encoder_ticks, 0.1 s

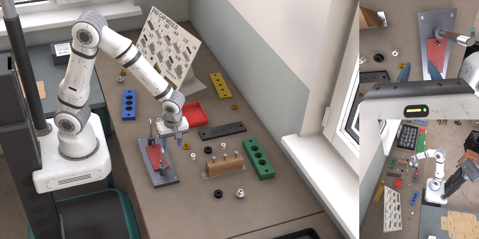R joints 29 12 127 7 44 55, 402 -167 828, 0 10 -99, -100 -1 0, 46. Torso joints 353. Base. Camera 68 -1370 2015, 22 73 -65, 96 -29 0
2378,2190,3492,2130,2547,2673,46,353,0,0,2048

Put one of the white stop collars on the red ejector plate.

2371,2275,3378,2175,2603,2653,41,353,0,0,2048
